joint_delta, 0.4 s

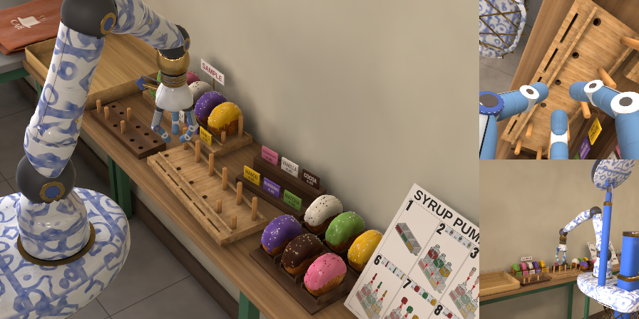R joints 12 16 33 117 -11 50 31, 427 113 153, 0 0 -100, 100 -6 0, 25, tips 0 -21 147, 18 10 147, -18 10 146. Torso joints 509. Base. Camera -319 -1092 1170, 49 62 -61, 80 -60 3

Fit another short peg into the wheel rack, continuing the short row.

R380567535426446530673501t500500500i500500500m499500500 B500500500
